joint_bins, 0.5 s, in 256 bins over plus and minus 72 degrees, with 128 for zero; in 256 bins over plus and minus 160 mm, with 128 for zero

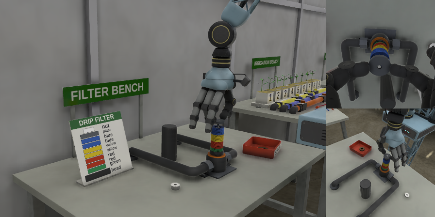R joints -38 14 -7 134 3 32 -65, 440 233 180, 0 0 -100, -5 100 0, 34, tips 0 -31 158, 30 94 176, 0 26 160, -30 95 176. Torso joints 510. Camera -202 1107 448, 70 -68 -21, -69 -72 1

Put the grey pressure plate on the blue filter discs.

129 131 129 129 129 124 127 32 128 127 128 128 128 128 128 129 129 128 128 128 128
